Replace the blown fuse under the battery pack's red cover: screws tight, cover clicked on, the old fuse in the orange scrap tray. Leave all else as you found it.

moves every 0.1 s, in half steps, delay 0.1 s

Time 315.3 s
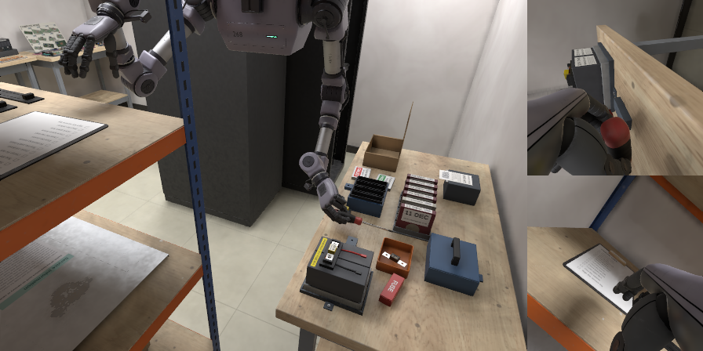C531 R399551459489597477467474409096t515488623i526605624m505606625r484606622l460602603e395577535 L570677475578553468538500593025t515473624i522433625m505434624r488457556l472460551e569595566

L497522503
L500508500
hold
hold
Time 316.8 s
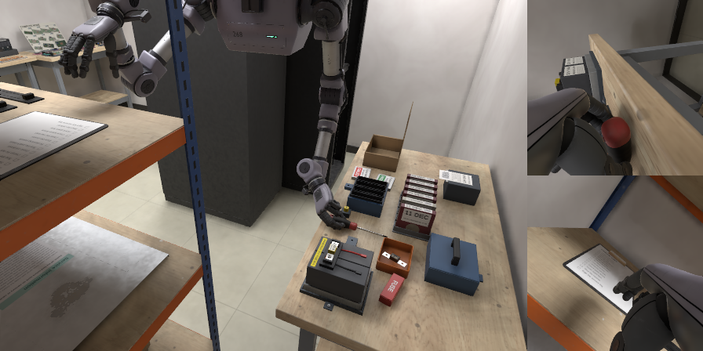C531 R399551459489597477467474409096t515488623i526605624m505606625r484606622l460602603e395577535 L569682476577553466540500592034t515478624i523428625m505429625r488457556l472460551e568597563

Lt500505500i500495500m500495500r500501505l500501504
Lt500501500r500501505l500501504
Li500502500r500501505l500501504
L500498500r500501504l500501504
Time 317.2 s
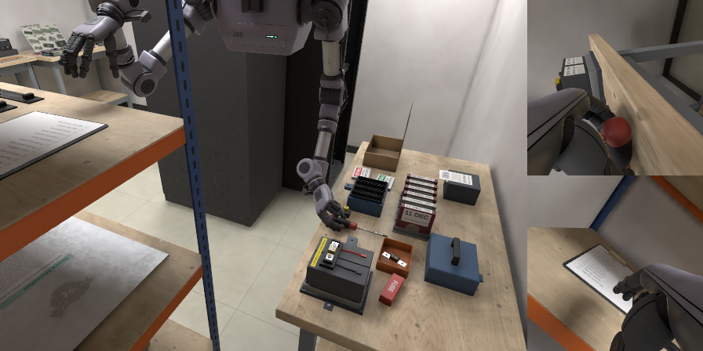C531 R399551459489597477467474409096t515488623i526605624m505606625r484606622l460602603e395577535 L569682476577553466540500592048t515484624i523421625m505422625r489459563l473462557e568597563

L500492500
L500480500
L500466500
L501456502
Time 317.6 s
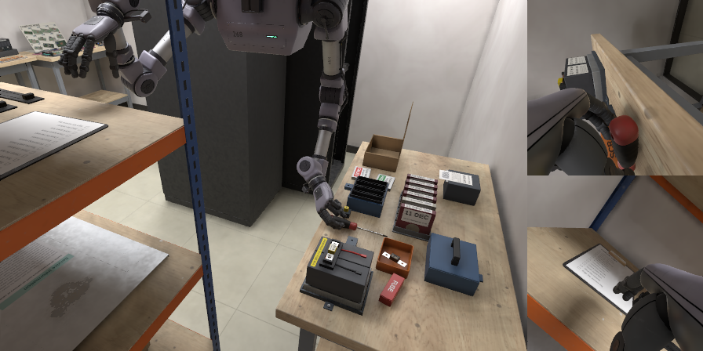C531 R399551459489597477467474409096t515488623i526605624m505606625r484606622l460602603e395577535 L569680476577553466540500592047t515484624i523422625m505422625r489460566l473462560e568596564

L501454502
L505456490499496503500
L513464469497488509500
L526470443493476519500
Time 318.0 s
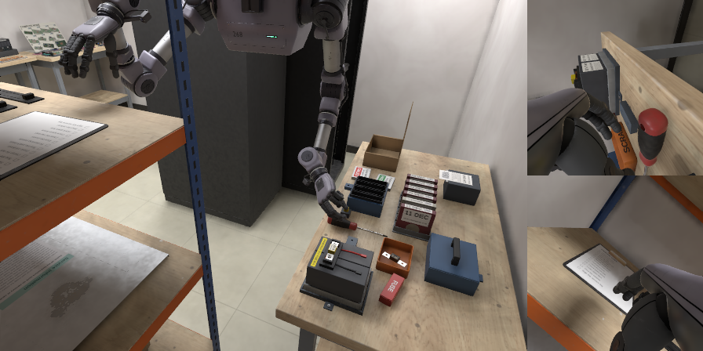C531 R399551459489597477467475409096t515488623i526605624m505606625r484606622l460602603e395577535 L569671475577555467538501592047t515484624i523422625m505422625r489460566l473462560e569593570

L537474419490466528500
L542478402490460535500
L545480393489456537500
L547480390488452540500
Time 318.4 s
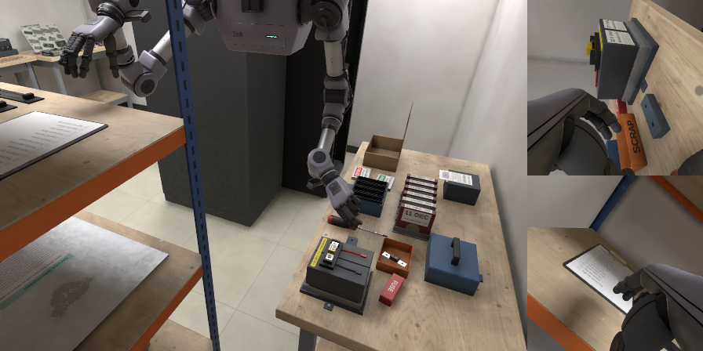C531 R399551459489597477467474409096t515488623i526605624m505606625r484606622l460602603e395577535 L577666458570569482513512598047t515484624i523422625m505422625r489460566l473462560e572597560

L545480387488448542500
L544480383487446544500
L541478380488446546500
L539480378487444550500
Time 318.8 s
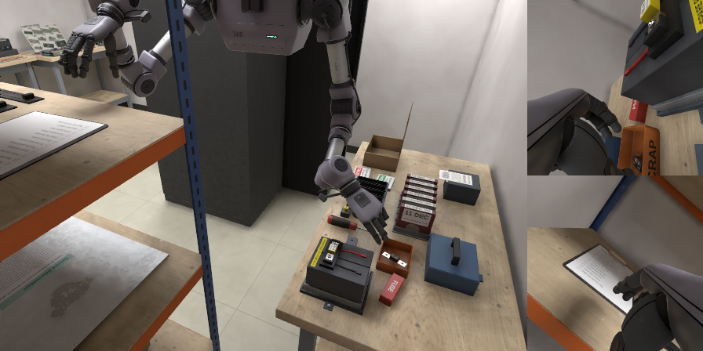C531 R399551459489597477467474409096t515488623i526605624m505606625r484606622l460602603e395577535 L585663436549587497472519594047t515484624i523422625m505422625r489460566l473462560e575602539

L534482376488442554500
L526498385488444554500
L519518402490452547500
L511538436494466533500
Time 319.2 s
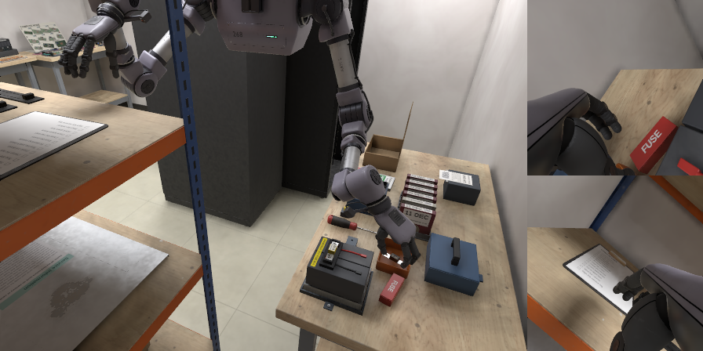C531 R399551459489597477467474409096t515488623i526605624m505606625r484606622l460602603e395577535 L590662411512599502433507574047t515484624i523422625m505422625r489460566l473462560e577599512

L504546465495482518500
L501538489497494505500
L500520500
hold
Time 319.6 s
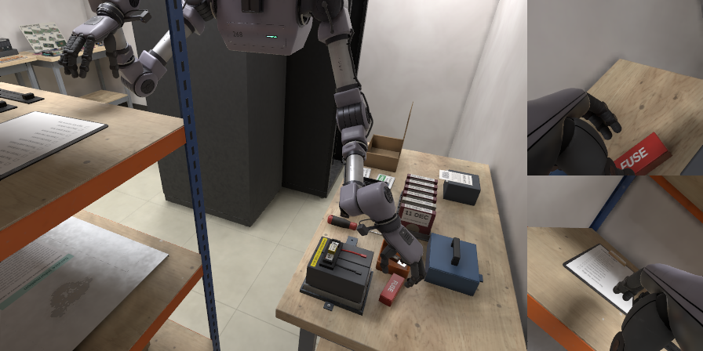C531 R399551459489597477467474409096t515488623i526605624m505606625r484606622l460602603e395577535 L590670404500600500424500565047t515484624i523422625m505422625r489460566l473462560e572597499

hold
hold
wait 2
L500518500500496500500
L500536500500494500500
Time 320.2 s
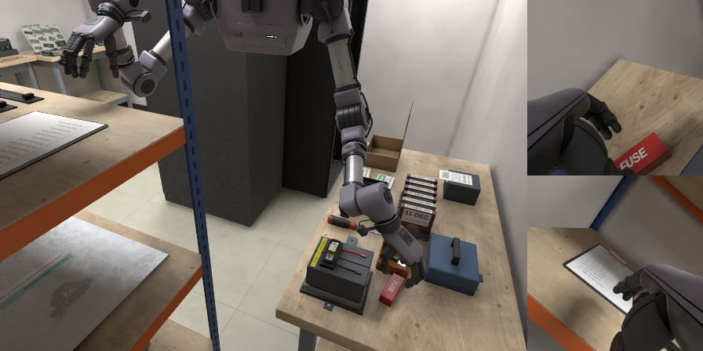C531 R399551459489597477467474409096t515488623i526605624m505606625r484606622l460602603e395577535 L590670404500600500424500565047t515484624i523422625m505422625r489460566l473462560e572597499

L500546500
L500548500500498500500
L501542502
L500530500
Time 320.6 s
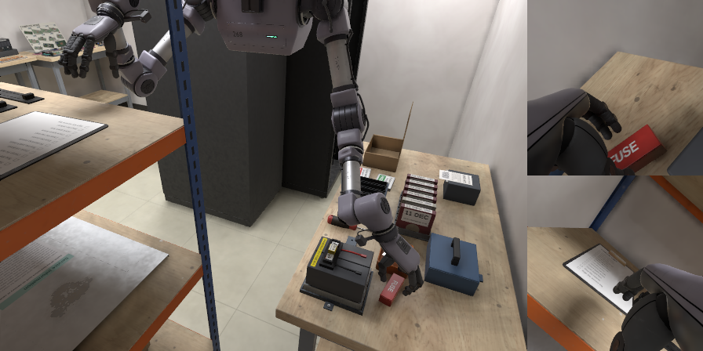C531 R399551459489597477467474409096t515488623i526605624m505606625r484606622l460602603e395577535 L591679404500600500422500563047t515484624i523422625m505422625r489460566l473462560e567596494

L500516500
L500504500
hold
hold
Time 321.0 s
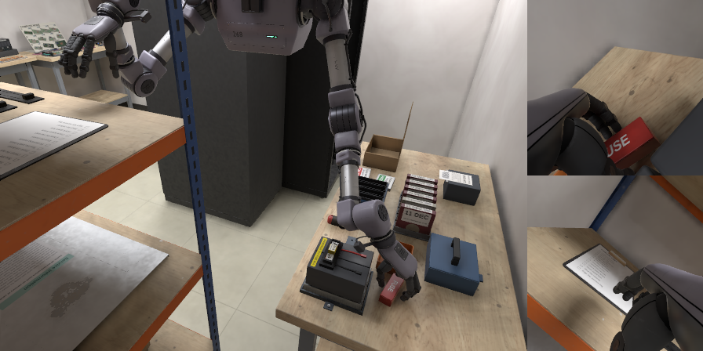C531 R399551459489597477467474409096t515488623i526605624m505606625r484606622l460602603e395577535 L590683404500600500422500563047t515484624i523422625m505422625r489460566l473462560e565596492

Lt500498500i500501500m500501500
Lt500495500i500504500m500504500
hold
Lt500496500i500504500m500504500
Lt500496500i500504500m500504500
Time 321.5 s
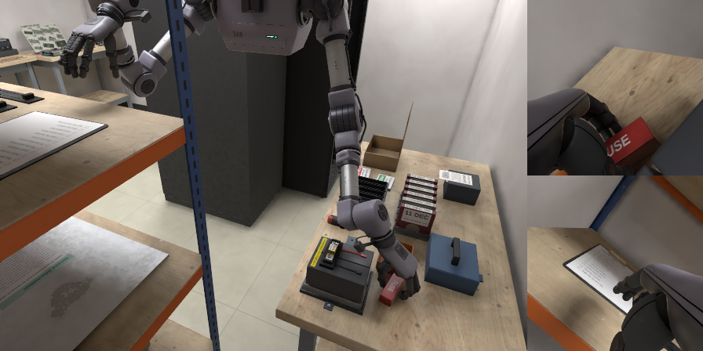C531 R399551459489597477467474409096t515488623i526605624m505606625r484606622l460602603e395577535 L590683404500600500422500563039t515480624i523426625m505426625r489460566l473462560e565596492

Li500504500m500504500
Lt500496500i500504500m500504500
Lt500496500i500504500m500504500
Lt500496500i500504500m500504500
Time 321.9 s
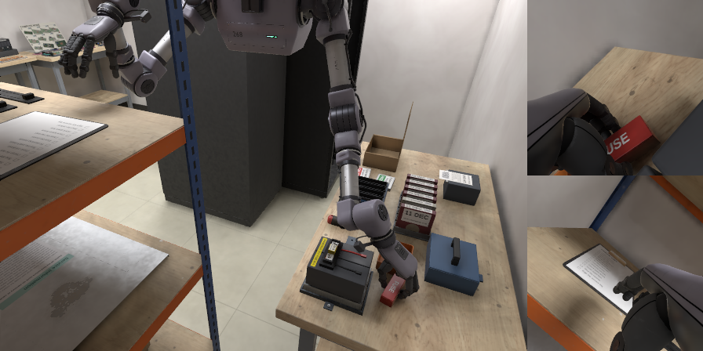C531 R399551459489597477467474409096t515488623i526605624m505606625r484606622l460602603e395577535 L590683404500600500422500563030t515476624i522431625m505431625r489460566l473462560e565596492

Lt499500500i500499500m500499500
Lt501486497i500506499m500506498r500500499l500500499
Lt503471490i499513496m500512495r500500497l500500497
Lt504462484i498519494m500518492
Lm500518492r500500497
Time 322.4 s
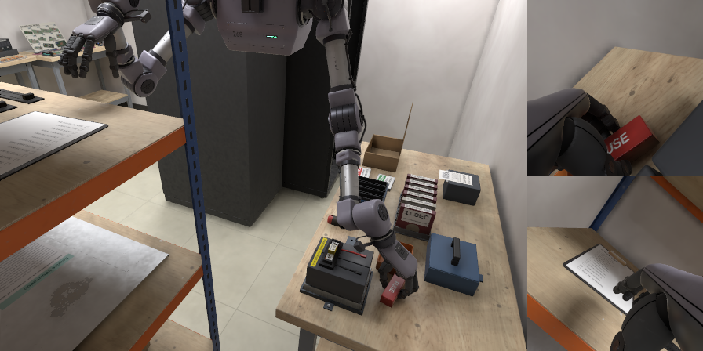C531 R399551459489597477467474409096t515488623i526605624m505606625r484606622l460602603e395577535 L590683404500600500422500563027t515474624i522432625m505432625r489460565l473462559e565596492

Li498520493m500520492r500500497l500500498
L500496500l500500498
L500492500t505464484r500500497l500500498
L502484499r500499497l500500498
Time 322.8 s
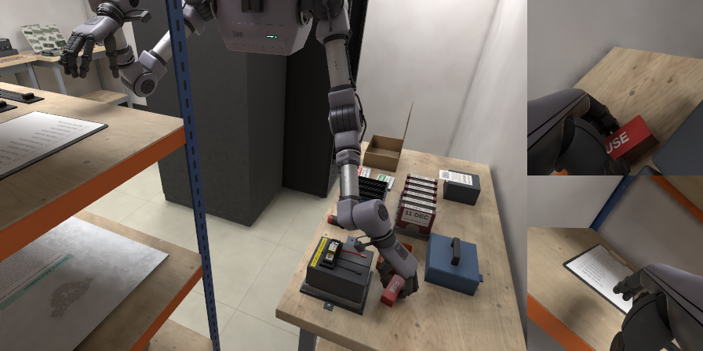C531 R399551459489597477467474409096t515488623i526605624m505606625r484606622l460602603e395577535 L590682404500600500422500563026t514473624i522432625m505432625r489460561l473462556e565596492

L500476500
L500462500r500499498l500499498
L494450502
L485428505500498500500r500499498l500499498
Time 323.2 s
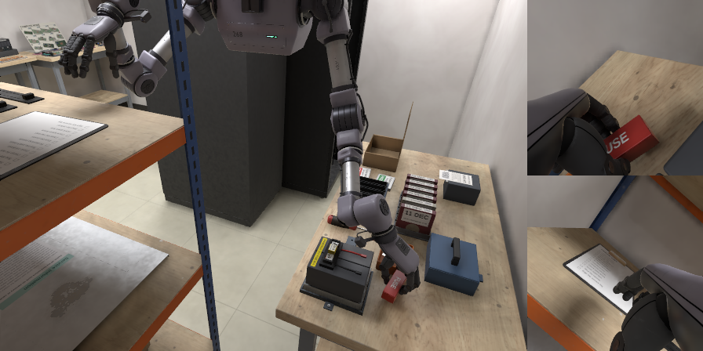C531 R399551459489597477467474409096t515488623i526605624m505606625r484606622l460602603e395577535 L590677404500600500422500563026t515472624i522432625m505432625r488459558l473462553e568597495

L471410507500494500500
L453402511500492500500
L436404516500490500500r500499500l500499499
L417412523501488502500
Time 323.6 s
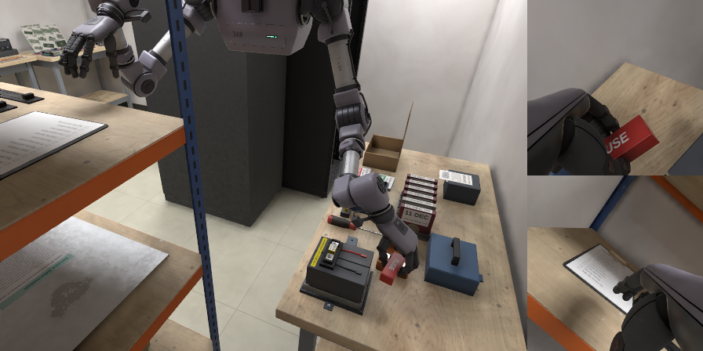C531 R399551459489597477467474409096t515488623i526605624m505606625r484606622l460602603e395577535 L585660406501600499420501560026t515472624i522432625m505432625r488458556l473461552e572598502

L407426524503486501500
L397446525502484499500
L393466526502482499500
L399494526500484500500
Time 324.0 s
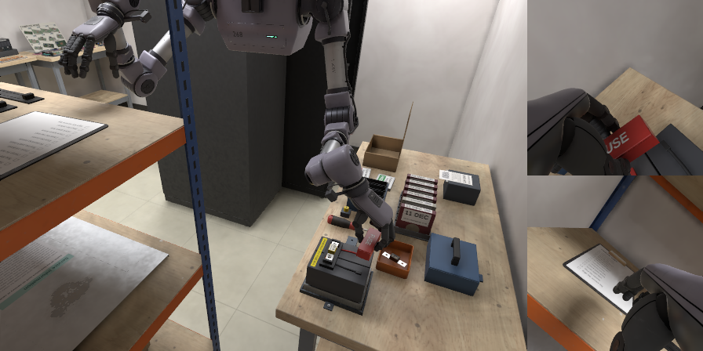C531 R399551459489597477467474409096t515488623i526605624m505606625r484606622l460602603e395577535 L566644411500600500415501552026t515472624i522432625m505432625r488457556l472460551e561601505

L416516521500486500500
L447534513
L474536504501496502500
L492526502
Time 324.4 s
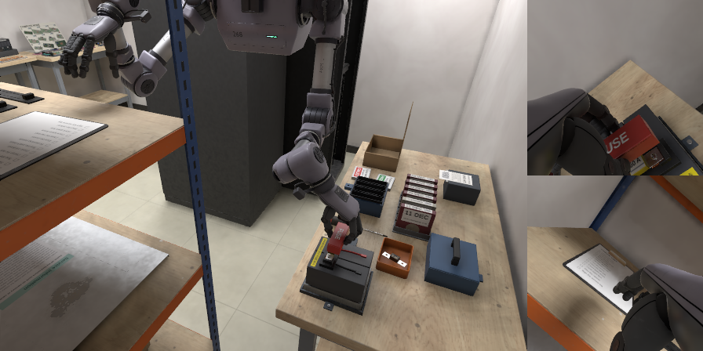C531 R399551459489597477467474409096t515488623i526605624m505606625r484606622l460602603e395577535 L549646415501600500410501544026t515472624i522432625m505432625r488457556l472460551e545602506

hold
L500502500
Lt506464484
hold
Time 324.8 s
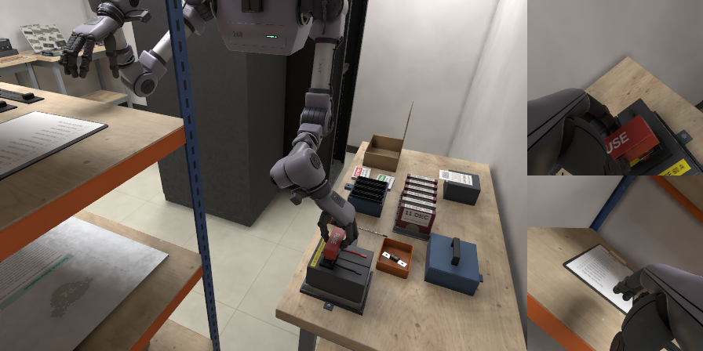C531 R399551459489597477467474409096t515488623i526605624m505606625r484606622l460602603e395577535 L548649416500600500410500543026t515472624i522432625m505432625r488457556l472460551e544602506

hold
L499502503
L496504506502498499500
L495506504
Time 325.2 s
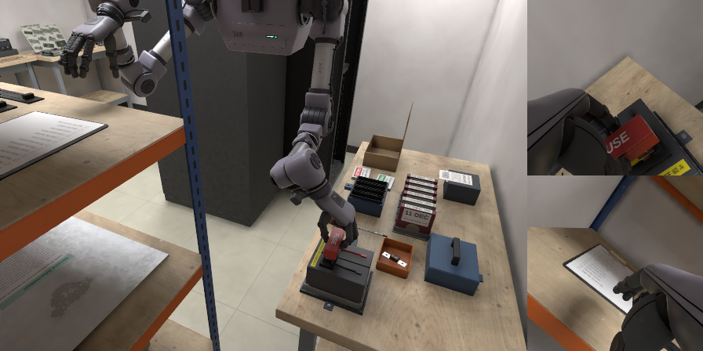C531 R399551459489597477467474409096t515488623i526605624m505606625r484606622l460602603e395577535 L548649416500600500410500543026t516473624i522432625m505432625r488457556l472460551e544602507

L498504501
L500508500
L500510500
L500514500
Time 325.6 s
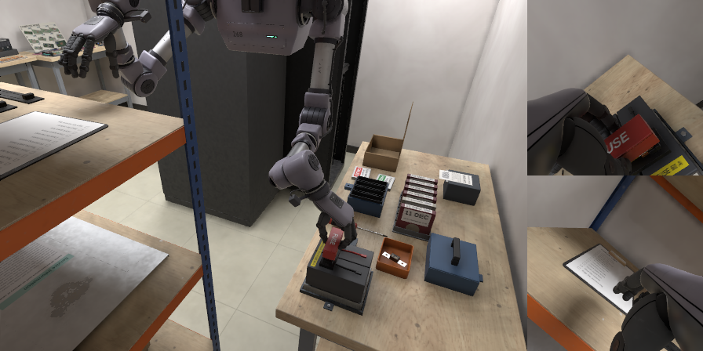C531 R399551459489597477467474409096t515488623i526605624m505606625r484606622l460602603e395577535 L548651416500600501409500542026t516473624i522432625m505432625r488457556l472460551e544602506

L500514500
L501516502
L500516500
L500512500
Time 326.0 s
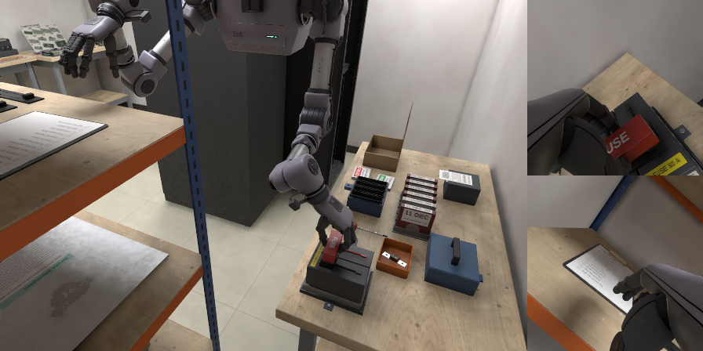C531 R399551459489597477467474409096t515488623i526605624m505606625r484606622l460602603e395577535 L548654416500600501409500542026t516473624i522432625m505432625r488457556l472460551e543602506

L500510500
L500506500
L500504500
hold
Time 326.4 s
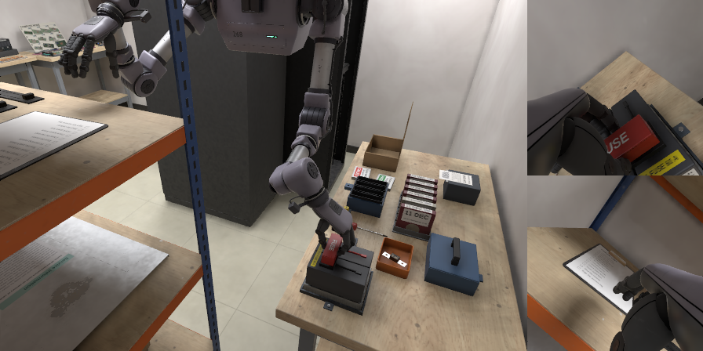C531 R399551459489597477467474409096t515488623i526605624m505606625r484606622l460602603e395577535 L548656416500600501409500542026t515473624i522432625m505432625r488457556l472460551e543602506

hold
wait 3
L500506500
L500512500
L500514500
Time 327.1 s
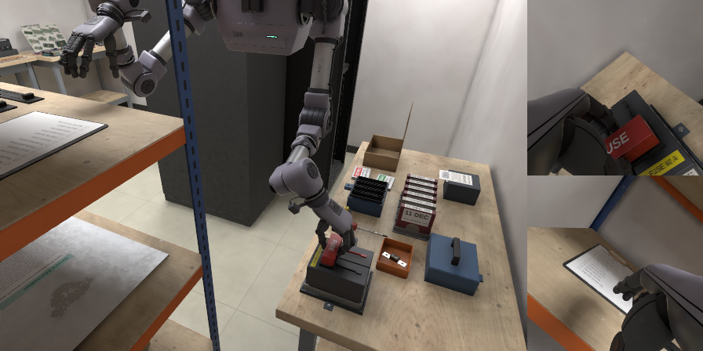C531 R399551459489597477467474409096t515488623i526605624m505606625r484606622l460602603e395577535 L548656416500600500409500542026t515473624i522433625m505432625r488457556l472460551e543602506

L501518502500500500500
L501520502
L499520503t505462483i499518494m500517493
hold
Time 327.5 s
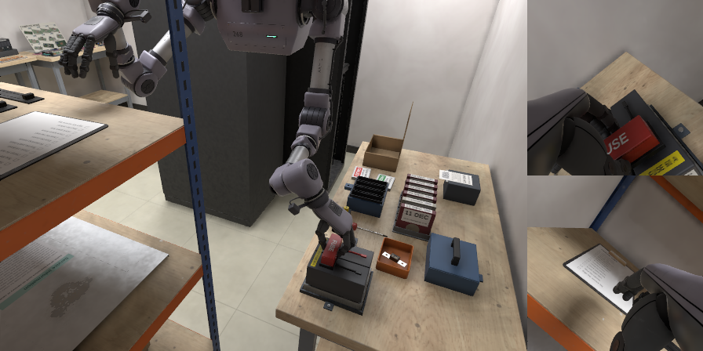C531 R399551459489597477467474409096t515488623i526605624m505606625r484606622l460602603e395577535 L548657416501600500409501542026t514474624i522433624m505433624r488457556l472460551e543602506

hold
L499514503
L499508503
L499504503
L501498502
L500496500
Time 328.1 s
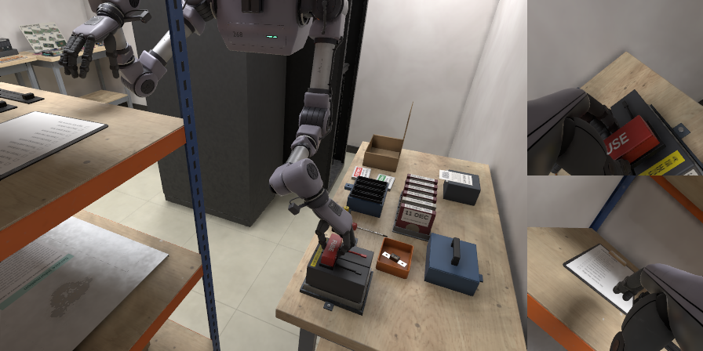C531 R399551459489597477467474409096t515488623i526605624m505606625r484606622l460602603e395577535 L548656416500600500409500542026t514474624i522433625m505433624r488457556l472460551e543602506

L500494500
hold
L500494500
hold
Lt504463484m500518492
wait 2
Lt502480494i499510497m500510496
Lt501500500i500501500m500501500
Lt500501500i500499500m500499500
hold
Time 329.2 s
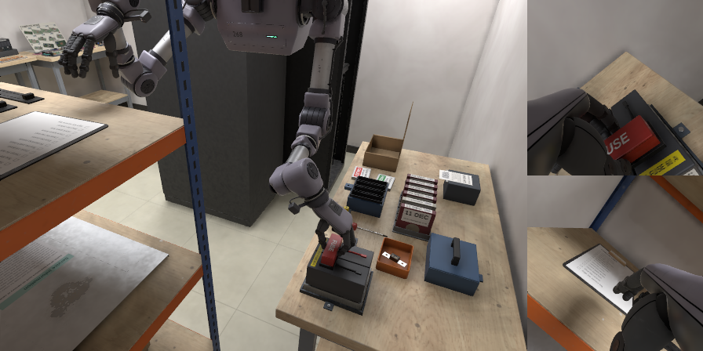C531 R399551459489597477467474409096t515488623i526605624m505606625r484606622l460602603e395577535 L548656416500600501409500543027t515474624i522432625m505432625r488457556l472460551e543602506

Lt500500499i500499500m500499500
hold
Lt500504500i500495500m500496500
Lt500509500i501491500m500492500r500502504l500501504
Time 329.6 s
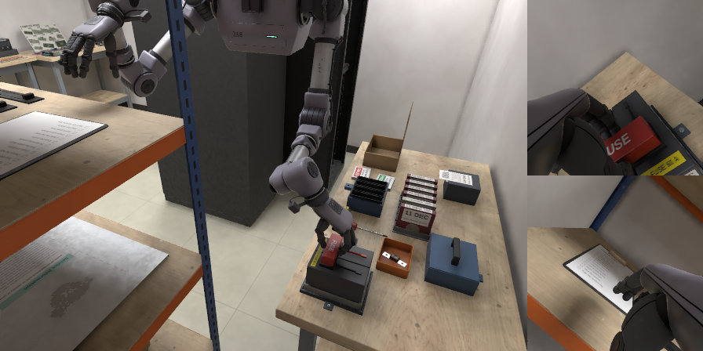C531 R399551459489597477467474409096t515488623i526605624m505606625r484606622l460602603e395577535 L548655416500600500409500542031t515476624i523430625m505430625r488457556l472460551e543602506

Lt500511501i501489500m500490500r500503507
Lt500507500i501493500m500494500l500501504
Li500498500r500501505l500501504
Li500501500r500500504l500501504
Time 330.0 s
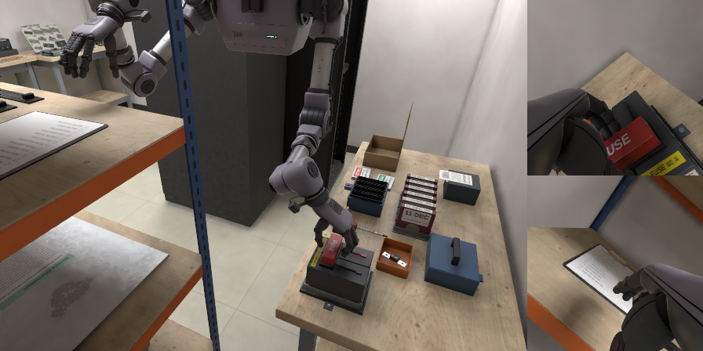C531 R399551459489597477467474409096t515488623i526605624m505606625r484606622l460602603e395577535 L548655416500600500409500542051t515486624i524419625m505421625r489460563l473461555e543602506

L500498500t500499500l500501504
L500492500
L500478500
L500460500
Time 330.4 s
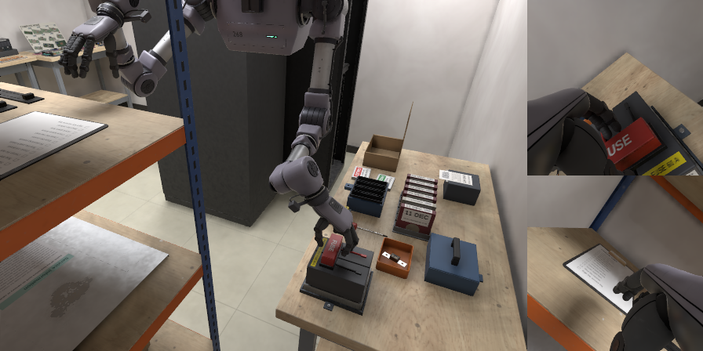C531 R399551459489597477467474409096t515488623i526605624m505606625r484606622l460602603e395577535 L548654416500600500410500543050t515486624i523421625m505421625r489460566l473462560e543602506

L500440500
L500426500
L500424500
L500432500
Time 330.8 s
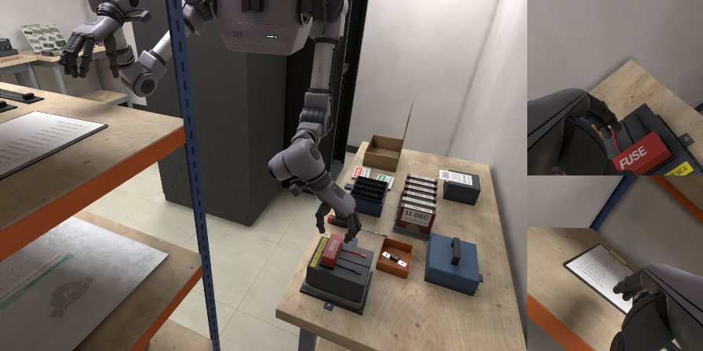C531 R399551459489597477467474409096t515488623i526605624m505606625r484606622l460602603e395577535 L548641416500600500409500543050t515485624i523421625m505421625r489460566l473462560e544602506

L500444500
L500462500
L500480500
L500492500
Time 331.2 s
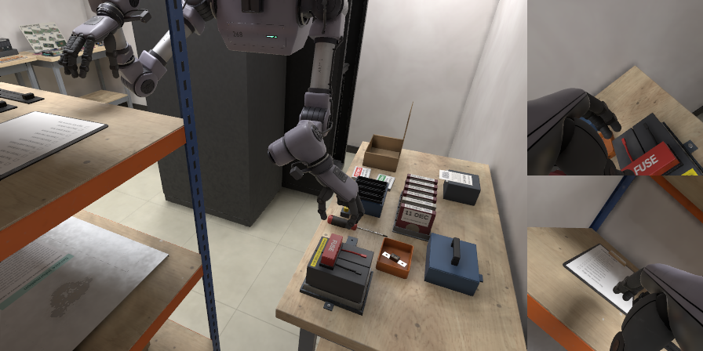C531 R399551459489597477467474409096t515488623i526605624m505606625r484606622l460602603e395577535 L548631416500600500409500542050t515485624i523421625m505421625r489460566l473462560e543602505

hold
hold
hold
hold
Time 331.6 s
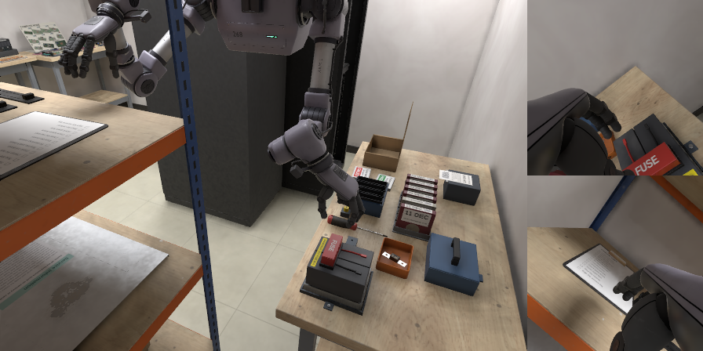C531 R399551459489597477467474409096t515488623i526605624m505606625r484606622l460602603e395577535 L548630416500600500409500542050t515485624i523421625m505421625r489460566l473462560e543602504

hold
hold
hold
hold
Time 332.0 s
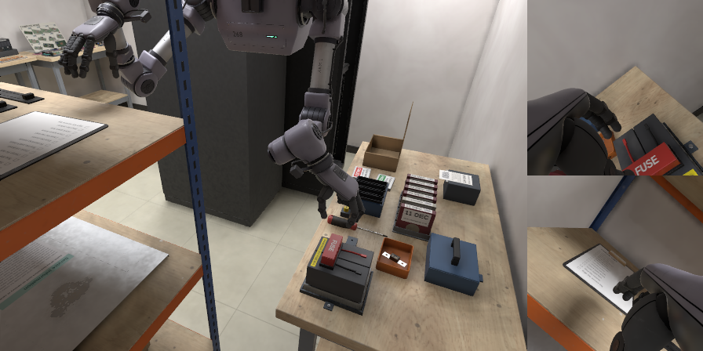C531 R399551459489597477467474409096t515488623i526605624m505606625r484606622l460602603e395577535 L548630416500600500409500542050t515485624i523421625m505421625r489460566l473462560e543602504

done
